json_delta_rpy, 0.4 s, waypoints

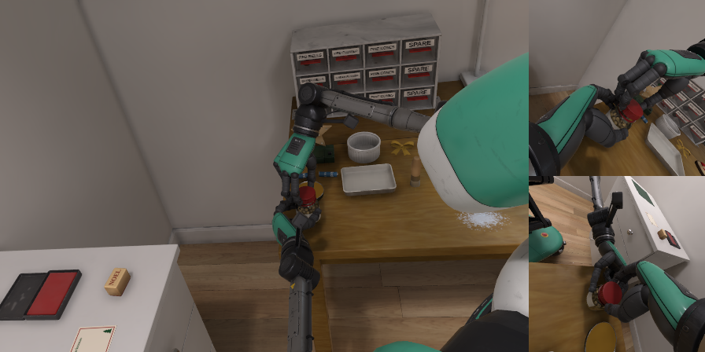R 629 -153 90, 0 0 -100, -18 98 0, 37, tips 17 18 124, 25 72 126, 7 69 125, -10 43 56, -22 42 51. L 620 -148 48, 26 -93 -26, -96 -27 -1, 47, tips 15 -17 124, 23 -79 126, 6 -79 125, -10 -43 56, -22 -42 51. Camera 16 324 771, 66 -42 -62, -63 -76 -16

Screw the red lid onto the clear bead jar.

{"right": {"position": {"x": 1.0, "y": -0.4, "z": -1.3}, "grip": 0.24, "thumb": {"thumb_x": 4.5, "thumb_y": 46.4, "thumb_z": -18.9}, "index": {"index_x": -4.0, "index_y": -25.8, "index_z": -8.2}, "middle": {"middle_x": -1.6, "middle_y": -20.2, "middle_z": -9.1}, "ring": {"ring_x": -0.2, "ring_y": 0.3, "ring_z": -0.1}, "little": {"little_x": 0.4, "little_y": 0.0, "little_z": -0.1}}, "left": {"position": {"x": -0.1, "y": -0.3, "z": -1.2}, "rotation": {"roll": 0.0, "pitch": 0.0, "yaw": -0.1}, "grip": 0.33, "thumb": {"thumb_x": 3.1, "thumb_y": -45.0, "thumb_z": -18.0}, "index": {"index_x": -2.2, "index_y": 24.8, "index_z": -5.5}, "middle": {"middle_x": -0.3, "middle_y": 23.5, "middle_z": -7.5}, "ring": {"ring_x": -0.2, "ring_y": 0.2, "ring_z": -0.1}, "little": {"little_x": 0.5, "little_y": 0.4, "little_z": 0.4}}}
